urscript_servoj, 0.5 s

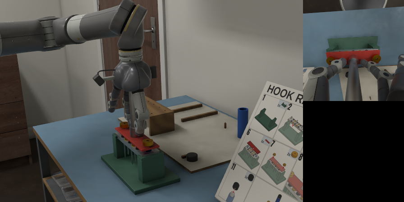R joints -34 96 -98 118 48 125 154, 485 -198 134, 0 0 -100, 19 98 0, 40, tips 0 -33 175, 30 124 157, 0 30 178, -30 124 157. Torso joints 773. Base. Camera -24 -1138 540, 49 82 -31, 85 -53 -5
servoj([-0.5907, 1.6733, -1.7126, 2.0620, 0.8395, 2.1742, 2.6835])
rq_move(188)
set_thumb([0.000, -0.033, 0.175])
set_index([0.030, 0.124, 0.157])
set_middle([0.000, 0.030, 0.178])
set_ring([-0.030, 0.124, 0.157])
set_torso([0.773])
set_base([0.000, 0.000, 0.0000])

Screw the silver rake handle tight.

servoj([-0.6138, 1.4627, -1.5926, 2.0714, 0.8800, 1.8601, 1.8304])
set_torso([0.771])
set_base([0.000, 0.000, 0.0003])
